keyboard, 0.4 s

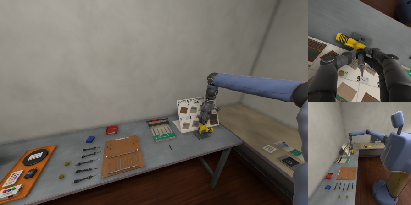R 419 570 768, -1 100 -1, -82 -1 -58, 17, tips 0 -20 176, 15 19 178, -15 21 178. Base. Head -16 27. Camera 1521, 0 46 89, 100 0 0

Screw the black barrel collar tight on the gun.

> f1 s3 e41 x15
